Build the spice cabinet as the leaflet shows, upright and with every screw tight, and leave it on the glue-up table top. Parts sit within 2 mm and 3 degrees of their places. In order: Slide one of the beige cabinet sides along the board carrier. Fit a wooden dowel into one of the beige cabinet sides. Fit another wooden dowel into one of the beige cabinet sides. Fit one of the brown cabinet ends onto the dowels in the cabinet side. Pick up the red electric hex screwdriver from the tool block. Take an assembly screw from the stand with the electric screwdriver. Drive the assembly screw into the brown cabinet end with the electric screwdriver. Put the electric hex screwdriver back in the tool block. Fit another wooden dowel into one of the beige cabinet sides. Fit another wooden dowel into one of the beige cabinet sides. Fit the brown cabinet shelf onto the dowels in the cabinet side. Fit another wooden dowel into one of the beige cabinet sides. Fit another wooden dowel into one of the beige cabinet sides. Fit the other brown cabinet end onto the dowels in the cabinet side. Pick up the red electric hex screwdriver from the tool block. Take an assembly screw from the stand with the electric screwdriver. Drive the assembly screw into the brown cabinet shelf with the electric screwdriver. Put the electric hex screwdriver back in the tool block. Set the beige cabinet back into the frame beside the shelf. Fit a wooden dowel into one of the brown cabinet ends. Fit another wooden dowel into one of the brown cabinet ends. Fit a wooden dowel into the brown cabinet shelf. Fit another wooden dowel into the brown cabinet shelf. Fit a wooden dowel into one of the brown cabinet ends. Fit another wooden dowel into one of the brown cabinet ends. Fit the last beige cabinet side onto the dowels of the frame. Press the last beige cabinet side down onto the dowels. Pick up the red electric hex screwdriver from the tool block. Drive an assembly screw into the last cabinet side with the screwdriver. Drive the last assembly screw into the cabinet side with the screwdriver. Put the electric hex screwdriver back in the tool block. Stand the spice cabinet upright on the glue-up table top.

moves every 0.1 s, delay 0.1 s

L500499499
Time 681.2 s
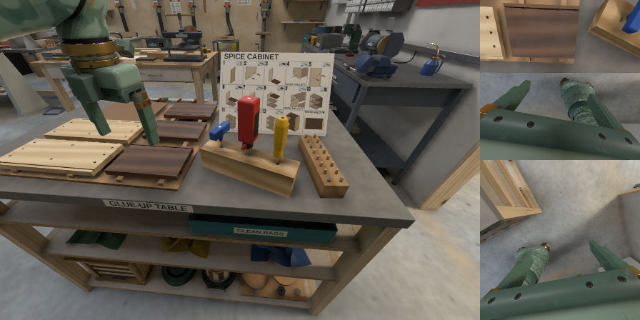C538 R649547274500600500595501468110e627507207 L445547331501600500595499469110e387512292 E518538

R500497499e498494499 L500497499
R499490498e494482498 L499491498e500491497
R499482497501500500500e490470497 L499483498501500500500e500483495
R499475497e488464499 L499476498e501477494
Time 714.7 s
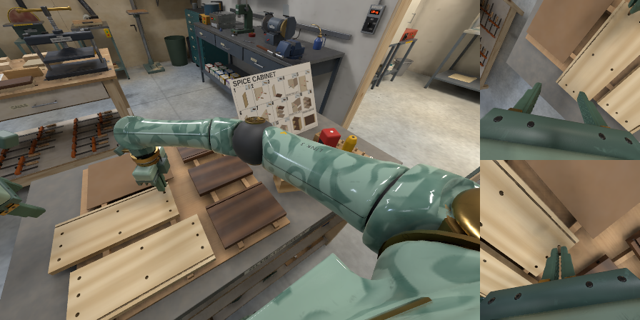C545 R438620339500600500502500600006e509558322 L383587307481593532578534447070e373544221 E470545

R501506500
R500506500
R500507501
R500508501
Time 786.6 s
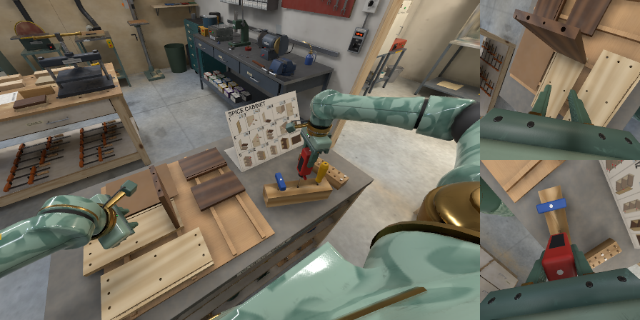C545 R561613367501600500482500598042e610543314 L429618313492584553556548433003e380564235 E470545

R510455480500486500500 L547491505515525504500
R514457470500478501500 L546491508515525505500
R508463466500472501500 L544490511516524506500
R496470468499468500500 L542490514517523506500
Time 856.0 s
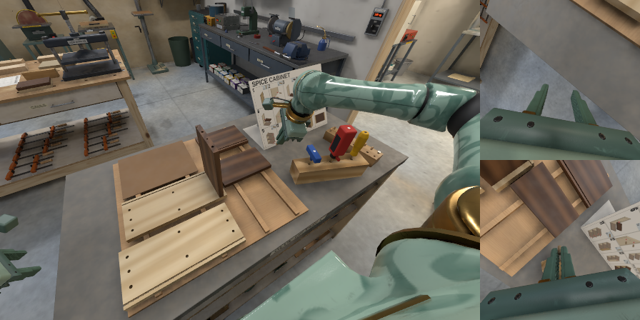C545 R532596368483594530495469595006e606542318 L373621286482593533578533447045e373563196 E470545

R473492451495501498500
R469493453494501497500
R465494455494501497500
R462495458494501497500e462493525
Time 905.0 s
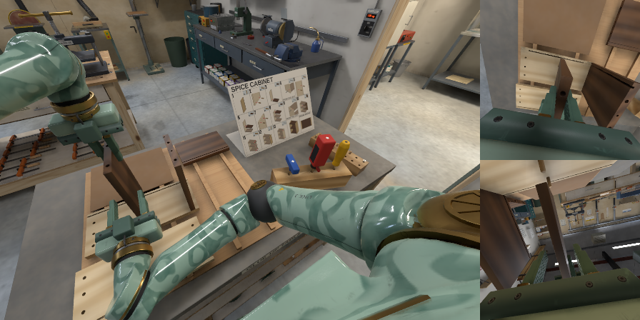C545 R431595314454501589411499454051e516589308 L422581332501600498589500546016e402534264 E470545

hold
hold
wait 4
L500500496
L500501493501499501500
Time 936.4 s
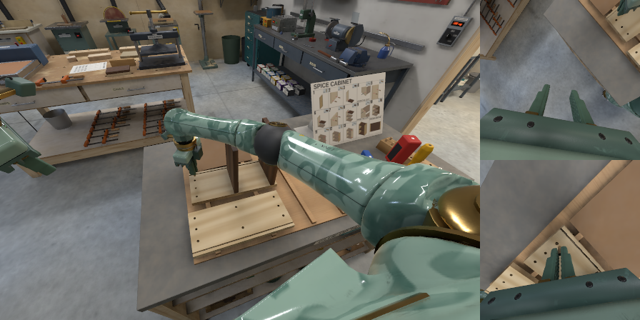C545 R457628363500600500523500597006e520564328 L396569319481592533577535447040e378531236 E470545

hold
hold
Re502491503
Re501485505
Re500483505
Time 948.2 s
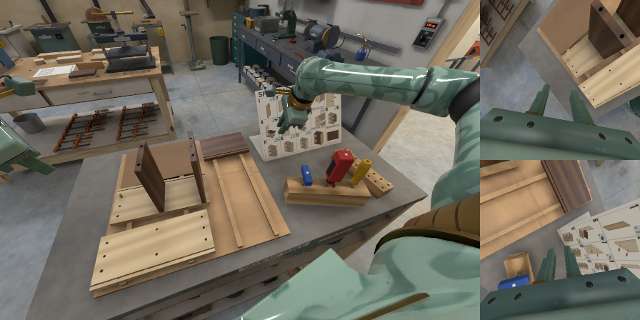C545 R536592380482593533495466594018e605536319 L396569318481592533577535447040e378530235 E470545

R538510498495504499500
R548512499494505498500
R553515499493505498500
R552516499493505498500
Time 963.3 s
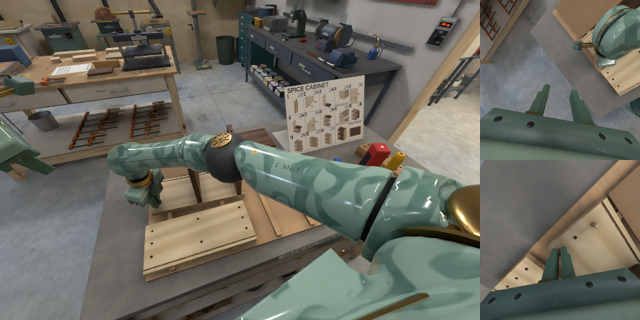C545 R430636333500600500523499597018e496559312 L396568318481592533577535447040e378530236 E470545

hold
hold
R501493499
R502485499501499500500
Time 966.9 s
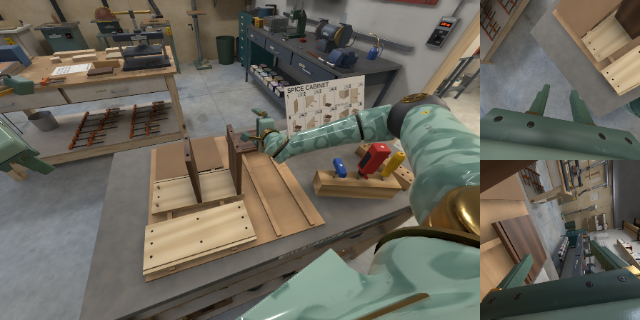C545 R515607402471524593495403523110e588552330 L396568318481592533577535447040e378530235 E470545

R514541510507499500500e486524501
R511529507505500500500
R506517504503500500500
hold
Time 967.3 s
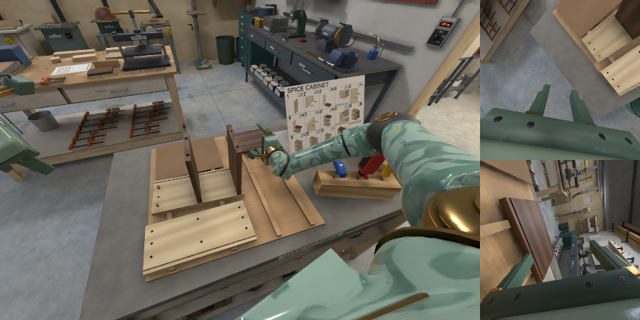C545 R520621405471517594495401516110e583560330 L396568318481592533577535447040e378530235 E470545

hold
hold
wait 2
R501499500
R501499501
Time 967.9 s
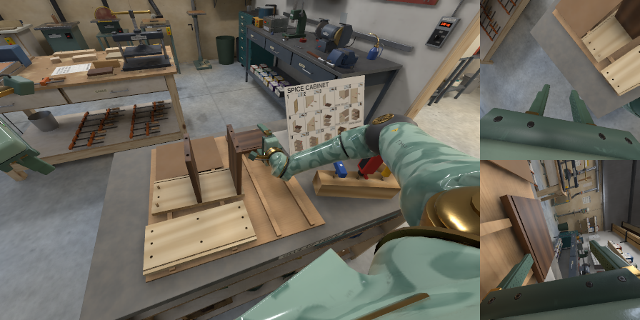C545 R520621405471517594495401516110e583561330 L396568318481592533577535447040e378530235 E470545

hold
hold
hold
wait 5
R500502500
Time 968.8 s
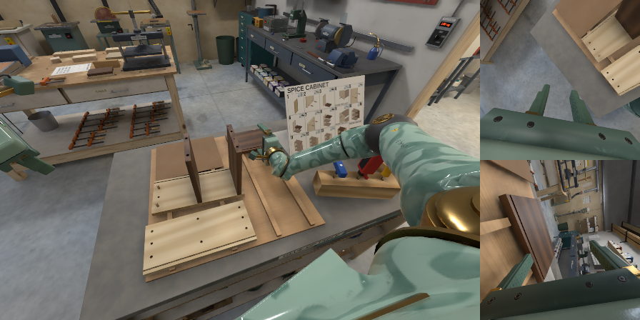C545 R520621406471517594495401516110e583560330 L396568318481592533577535447040e378530235 E470545

R499504500
R498505501
R498504501
R498504501
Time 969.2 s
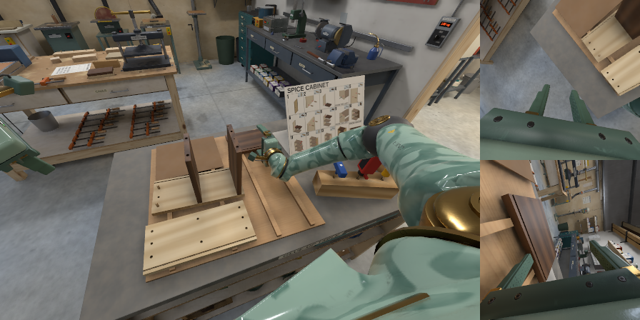C545 R520623406471517594495401516110e582562330 L396568318481592533577535447040e378530235 E470545

R498505501
R499505501
R499505501
R498505500
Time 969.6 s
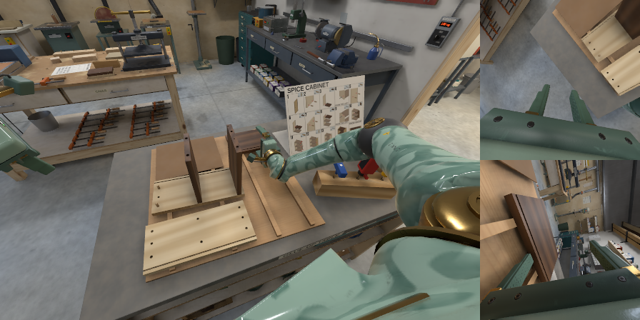C545 R519625407471517594495401516110e580564330 L396568318481592533577535447040e378530235 E470545

R498505500
R498504501
R499505501
R500505500
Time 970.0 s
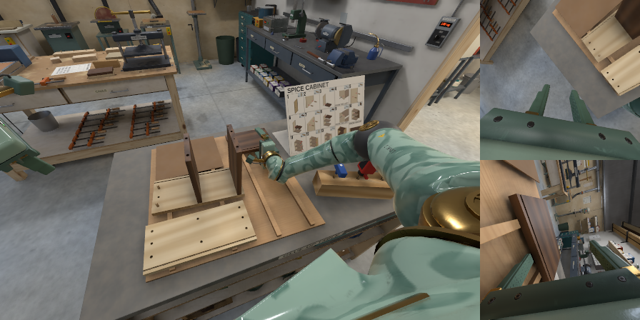C545 R518627407471517594495401516110e578565330 L396568318481592533577535447040e378530235 E470545

R500505499
R500505500
R500499500
R500499500
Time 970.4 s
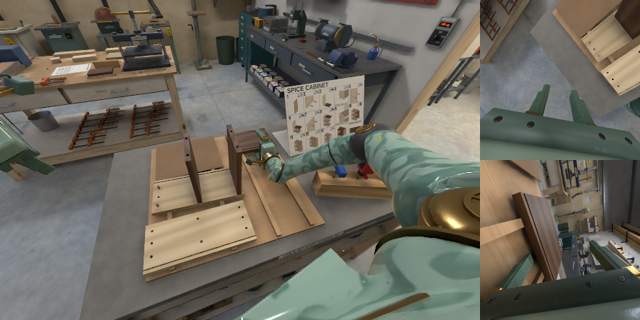C545 R518629407471516594495401516110e577566330 L396568318481592533577535447040e378530236 E470545

hold
hold
hold
hold
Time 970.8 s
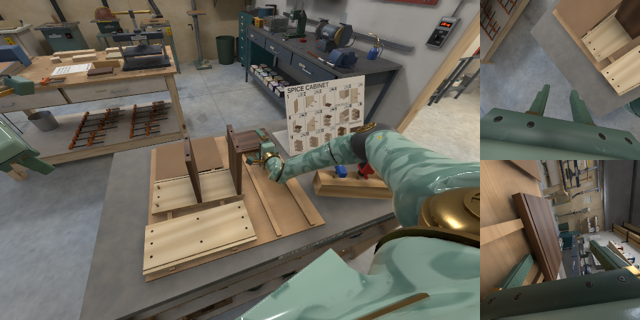C545 R518629407471517594495401516110e578566330 L396568318481592533577535447040e378530235 E470545

R500500501
R498499505
R497499511
R496500514
R497500511500500500469
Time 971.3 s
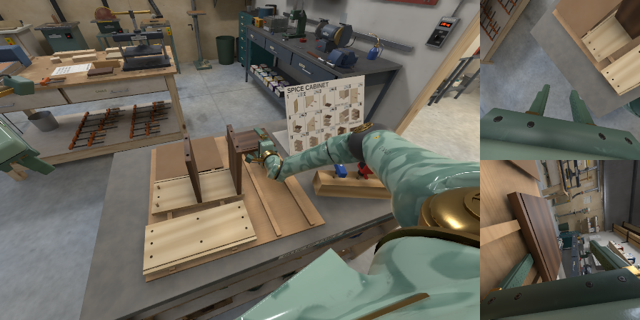C545 R517629411471517594495401516110e575567331 L396568318481592533577535447040e378530235 E470545

R498501506498500499500
R499501502496500499460
R500502500495500499468
R501502499495500498464
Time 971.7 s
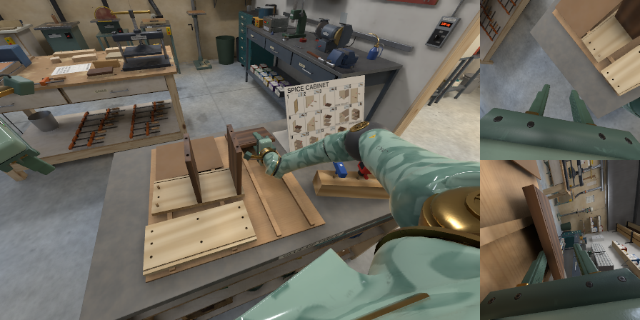C545 R516630412471522593494402521048e574566331 L396568318481592533577535447040e378530235 E470545

R501502499495500498500
R500502498495500499483
R500501498497500499500
hold
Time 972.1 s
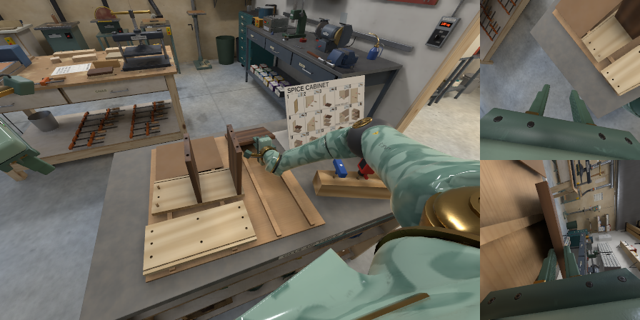C545 R516631412471528592491404527016e575564332 L396568318481592533577535447040e378530235 E470545

hold
R500499500
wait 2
R500493500
R500485500
R500473501e508482503
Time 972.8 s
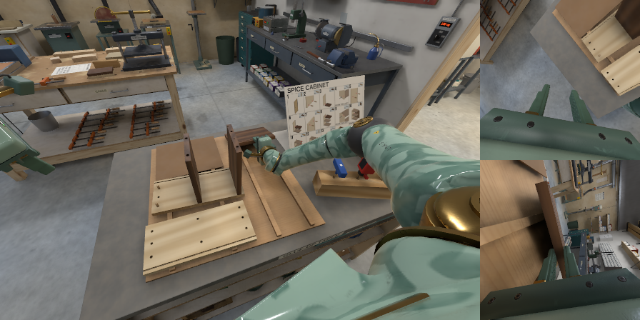C545 R516629412471529591491404528016e576562332 L396568318481592533577535447040e378530235 E470545

R499463502501500500500
R495453507502499498500
R493448511503499496500
R492446514504499496500e504474503
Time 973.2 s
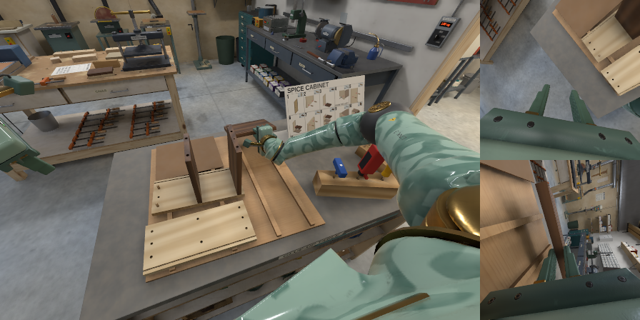C545 R515616414472530591489404527016e580554333 L396568318481592533577535447040e378530235 E470545

R491446514505498496500e501473503
R490445513505498495500
R489446511504499494500
R485447506505498493500
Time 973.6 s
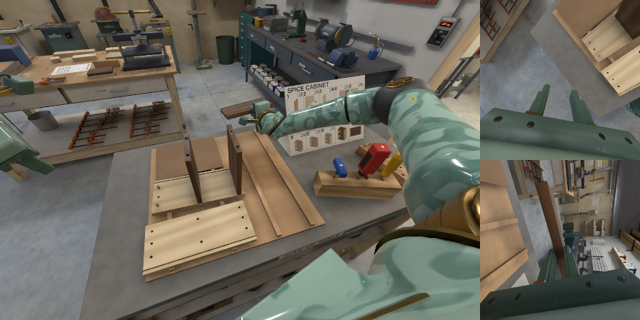C545 R512593420472527592481405523016e581542334 L396568318481592533577535447040e378530235 E470545

R479448501506498491500e492476502
R473455492507498489500e486475503
R465460483508497487500e481476504
R462471475508497486500e477484505
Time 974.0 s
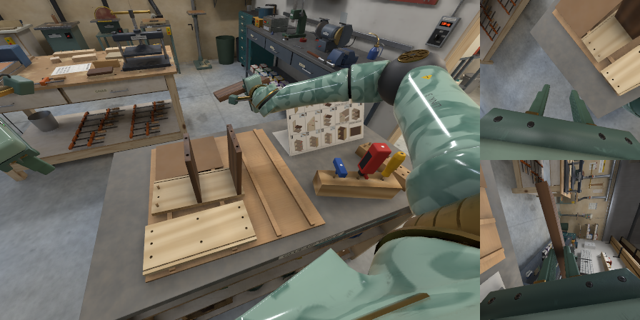C545 R502571419474525593464408514016e575529335 L396568318481592533577535447040e378530235 E470545

R460482469507498487500e474489505 Le500499500
R459490464507497487500e469492505
R459495463507497487500e466494504
R459496462507497487500e463495503
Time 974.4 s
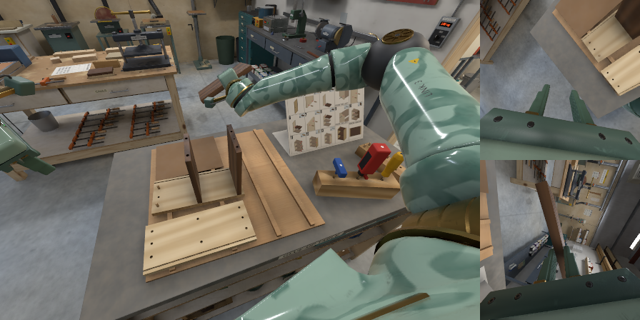C545 R485565406475521595446416504016e562525337 L396569318481592533577535447040e378530235 E470545

R460498462507498487500e463499502
R460497462507498487500e461500500
R461499462507497487500e458499497
R461497462507497487500e458500495
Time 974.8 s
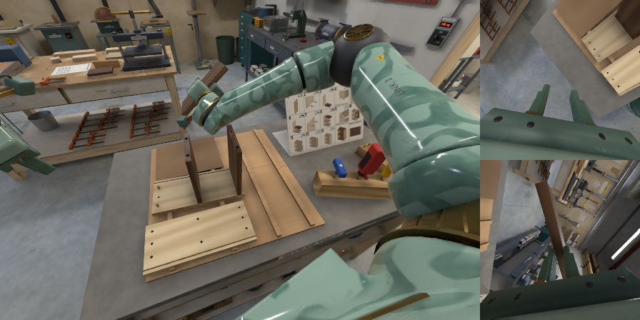C545 R468564390477517596430429496016e545524337 L396569318481592533577535447040e378530235 E470545

R460497461507498487500e454501493
R460497462507498487500e454501489
R463498465506497488500e460502488
R477498478505498493500e476503492
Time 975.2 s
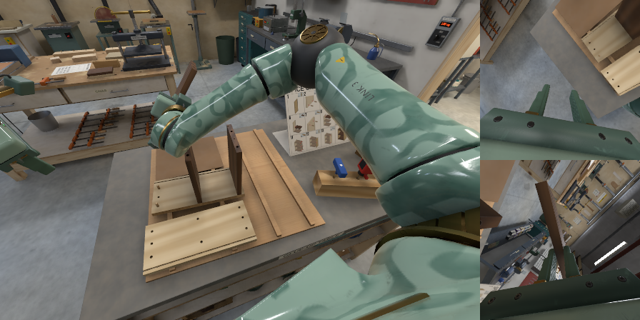C545 R451563374477513596417445487016e527524333 L396568318481592533577535447040e378530235 E470545

R492499491e489501496
Re500500500
hold
R498498497501500500500
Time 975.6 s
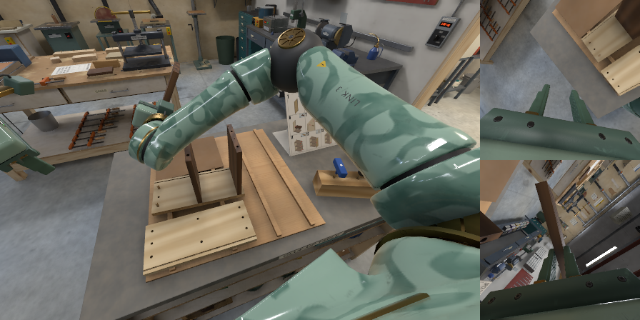C545 R447563370476511596415449485016e524524332 L396568318481592533577535447040e378530235 E470545

R485498483504499495500
R471501468506499489500 L501499499500501500500
R465507459507498486500e457509478 L503500501498506501500
R467514458507498486500 L506500504497513502500
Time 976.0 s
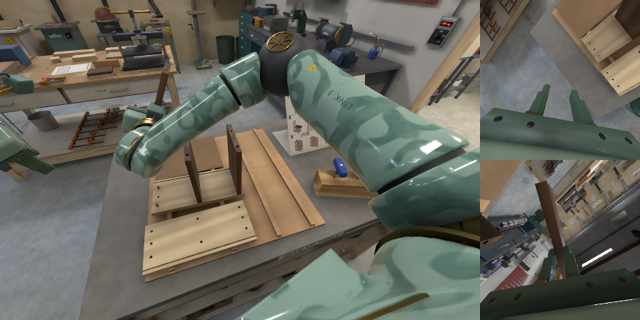C545 R439564361477509597410459482016e512527327 L397568318481593533577535446040e378530236 E470545

R474522459507498486500 L512500508495521504500
R482530462507498486500 L515500511493526505515
R491537465507498487500 L517500512492529506500
R498542469506499488500e486540486 L516500511492529506500
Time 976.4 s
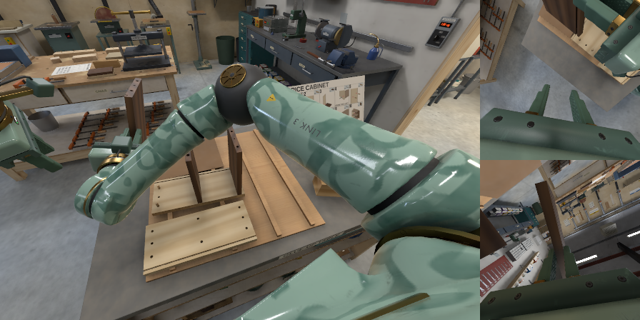C545 R429575345476504597405481477016e499538318 L402569322486594530553532422055e381531242 E470545

R504546473505499490500e493546489 L516501511492530506500
R508545477504499491500e500549491 L516501511492530505500
R509538482503500493500e505545493 L516500511493530505500
R508527488502500495500e506535494 L516500511493529504500
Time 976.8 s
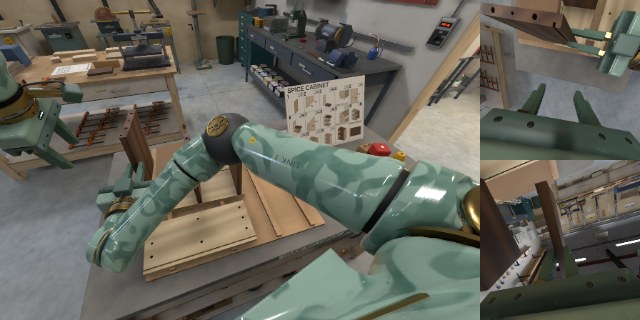C545 R430592335475502597403495475016e497553314 L407569327490597524517525405055e386532249 E470545

R505514494 L516500511494530504500
L516500512494531503500
L515501511494530503500
L516500511494530503500
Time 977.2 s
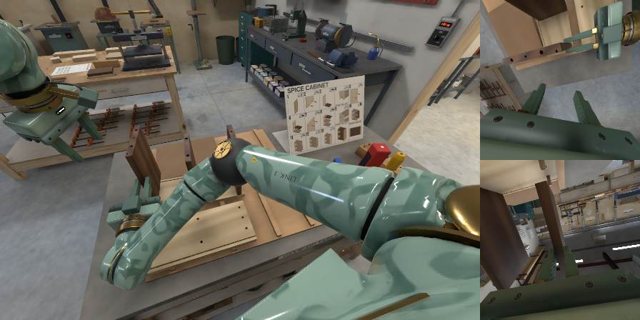C545 R432600332475502597403500475016e499563313 L414570332494598518473515405055e392534257 E470545

R500498500502500500500 L515500511495530502500
L515500511495530501500
L515501511495530501500
L516500511495531501500
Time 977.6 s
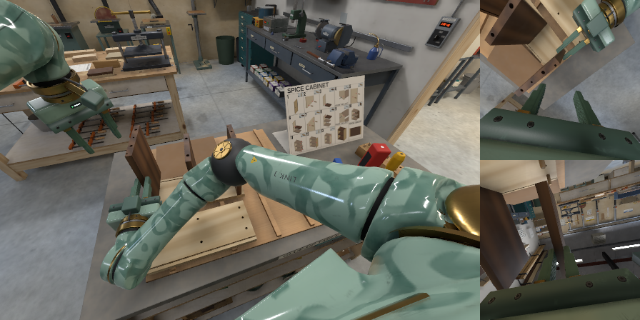C545 R432600332475501597403500475016e499562313 L421570337499600509429506430055e404535266 E470545

L516500511496531501500
L515500511496530500500
L512500509496524500500
L509499506497518501500
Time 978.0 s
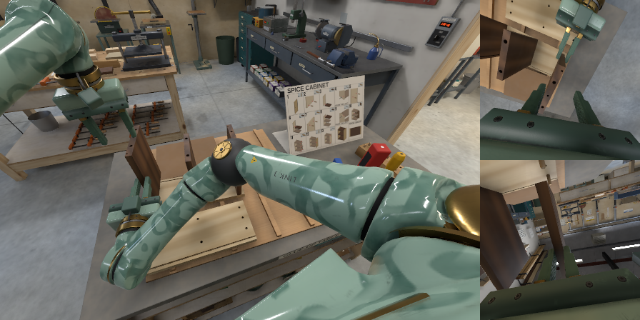C545 R432600332475501597403500475016e499562313 L427571342501600502406502466055e416535273 E470545

L505499503499509501500
hold
hold
hold
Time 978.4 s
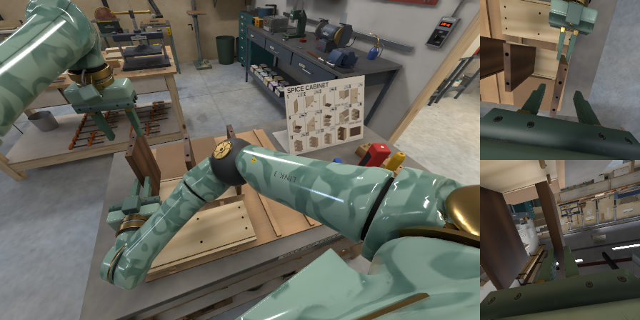C545 R432600332475501597403500475016e499562313 L429571343500600500403500478055e419534274 E470545

hold
hold
L500504502499500500500
L500509504
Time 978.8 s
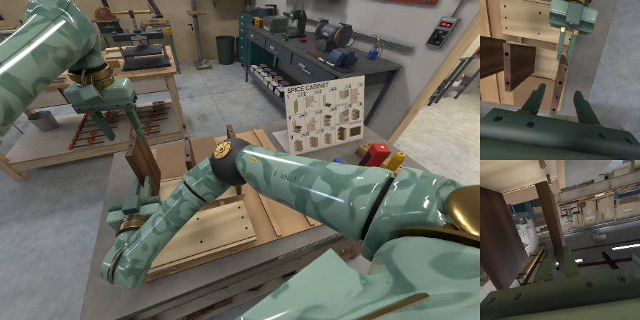C545 R432600332475501597403500475016e499562313 L429572344500600499403500477055e420534274 E470545

L501516505498499500500
L501520505498498500500
L501523503
L501522501
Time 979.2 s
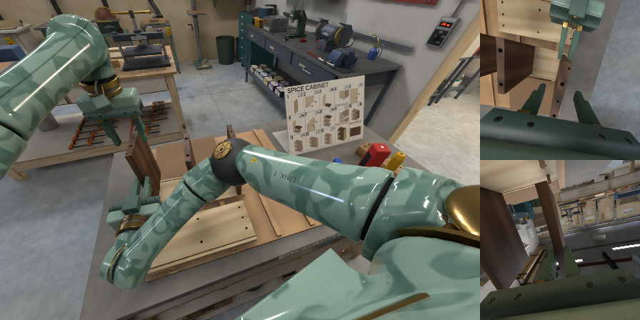C545 R432600332475501597403500475016e499562313 L429580346501600497403500476055e425537276 E470545

L500517499
L500513499
L501506499
hold
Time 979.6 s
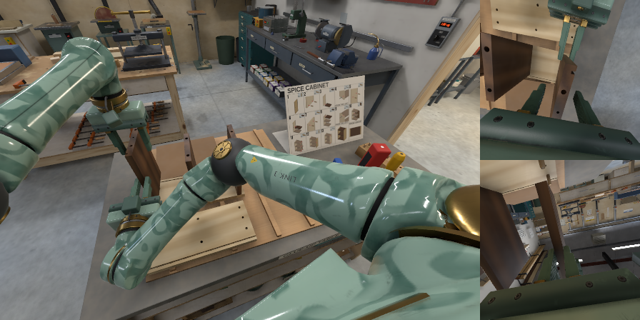C545 R432600332475501597403500475016e499562313 L429586345501600497403500476055e424541276 E470545

hold
hold
L500500499500500500460
L500500499500500500460
L500499499500500500463
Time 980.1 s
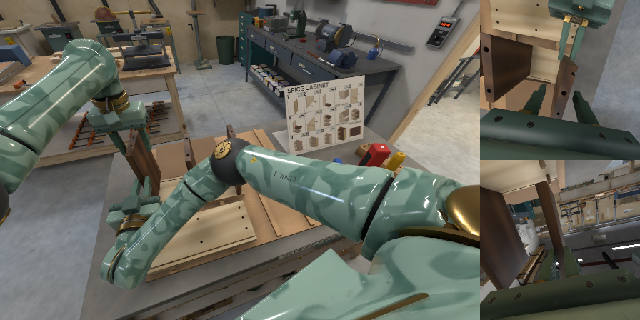C545 R432600332475501597403500475016e499563313 L429586345501600497403500476021e423541276 E470545

hold
R500499499501500500500
hold
R500499499500500500535 L501499500
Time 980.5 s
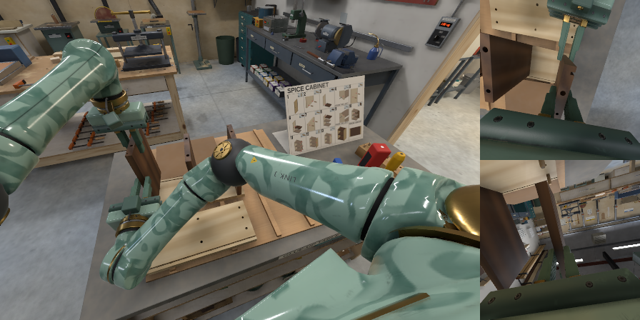C545 R432600332476501597403500476016e499563313 L429586345500600497403500476016e423541276 E470545

hold
hold
hold
hold
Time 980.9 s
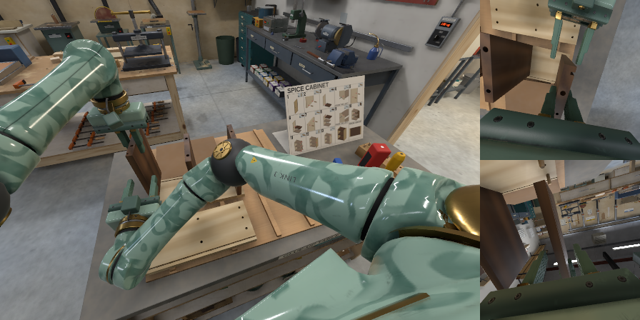C545 R432600332476501597403500476051e499563312 L429586345501600497403500476016e424541276 E470545

hold
hold
hold
L500497499
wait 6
R504500485 L501499499500492500500
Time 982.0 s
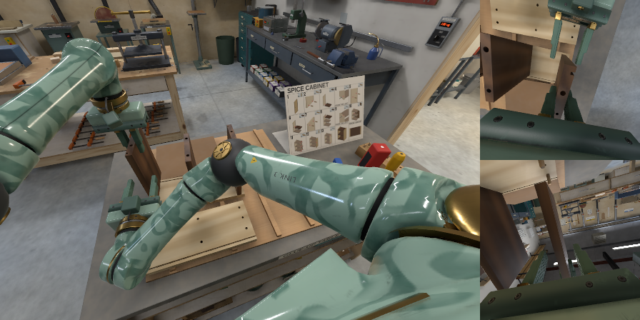C545 R432600332476501597403500476051e499563312 L429586345501600497403500476016e423541276 E470545

R507499474 L502499499500483500500
R506499479 L503498499500473500500
R502499492 L503498499500466500500
L502499500500462500500
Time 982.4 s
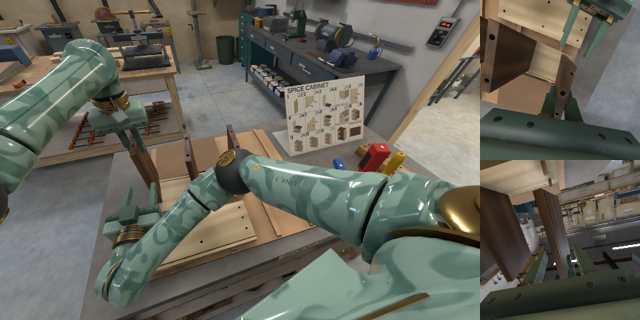C545 R434600325476502597403500476051e501569311 L430586345501600497414500448016e423541276 E470545

L501499500500462500500
L502498500500461500500
L503498500500461500500
L502499500500461500500
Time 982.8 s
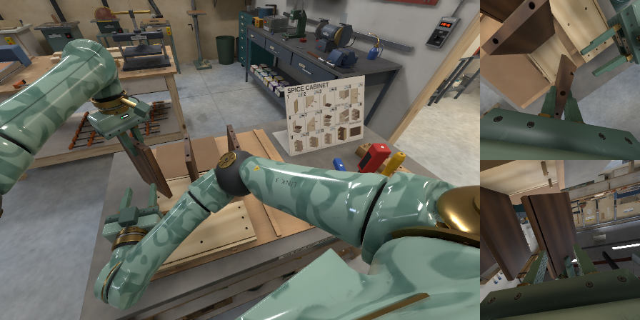C545 R434600325476501597403500476051e501569311 L430586346502600498449500414016e422541275 E470545

L501499501500462500500
L501499501500462500500
L501499500500461500500e497493500
L500499500500462500500
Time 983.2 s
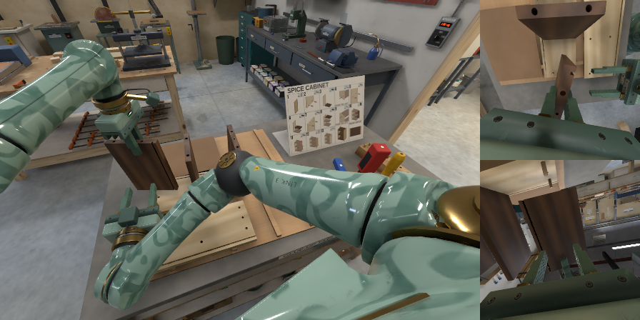C545 R434600325476501597403500476051e501569311 L431586346503600500504499400016e421540275 E470545

L499499501500462500500
L499499501499461500500
L499499501499462500500
L499499501500462501500
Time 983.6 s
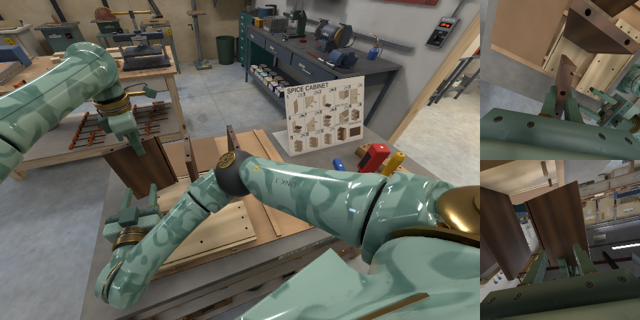C545 R434600325476501597403500476051e500569311 L430587347502600501563499423016e421538275 E470545

L498500500500461501500
L497500499500461500500
L497501499500462500500
L497501499500462500500
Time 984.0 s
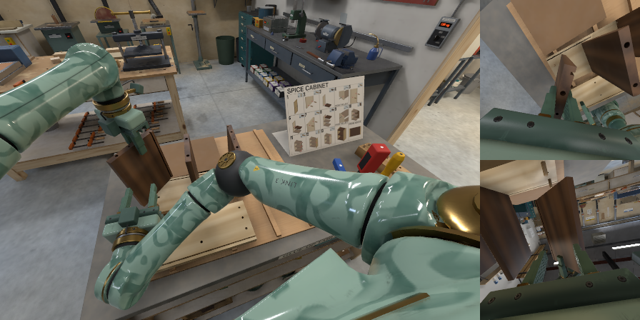C545 R434600325476501597403500476051e500569311 L429587347501600502595500469016e420537274 E470545

L498500499500463500500
L498499499500469500500
L499499499499478500500
L500499499499488500500
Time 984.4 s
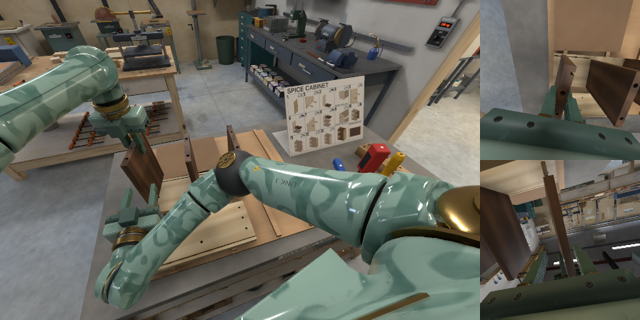C545 R434600325476501597403500476051e500569311 L428588347500600502598500518016e420537274 E470545

hold
hold
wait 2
R501500499
R501500498
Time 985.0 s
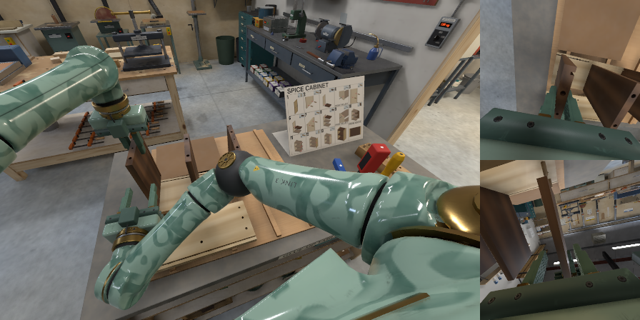C545 R434600325476501597403500476051e500569311 L428588347500600501597500524016e420537274 E470545

R501500498
hold
hold
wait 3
R500500500 L499499500
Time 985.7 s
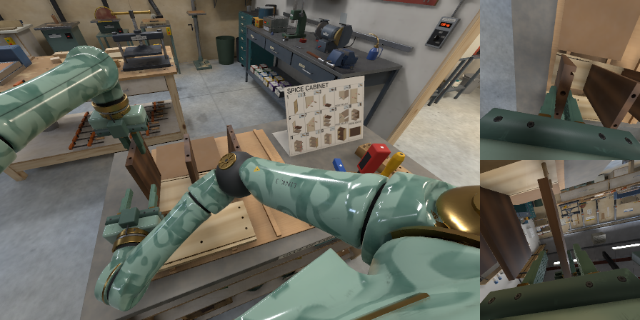C545 R434600324476501597403500476051e501569311 L428588347500600501597500524016e420537274 E470545

R499501502 L498500501
R499502504 L498501501499499500500
R499503504 L498501501
R499503504 L499502501
